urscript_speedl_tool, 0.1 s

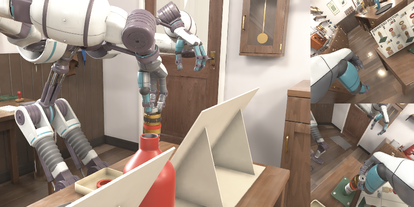R -7 198 897, 1 100 1, 43 -1 90, 21, tips 22 37 152, 33 78 154, 8 79 154. L 144 109 1300, 0 100 0, -83 0 55, 60, tips 21 -18 154, 30 -98 155, 6 -98 154. Base. Camera 408, 0 20 98, 100 -1 0

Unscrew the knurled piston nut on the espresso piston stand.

speedl(in_tool([0.000, 0.000, 0.000, 0.01, -0.02, -2.07]), a=5) # right
rq_move(242) # right
set_thumb([0.000, 0.000, 0.000]) # right
set_index([0.000, 0.000, 0.000]) # right
set_middle([0.000, 0.000, 0.000]) # right
speedl(in_tool([0.000, 0.000, 0.000, 0.00, 0.00, 0.00]), a=5) # left
rq_move(127) # left
set_thumb([0.000, 0.000, 0.000]) # left
set_index([0.000, 0.000, 0.000]) # left
set_middle([0.000, 0.000, 0.000]) # left
set_base([0.000, 0.000, 0.00])
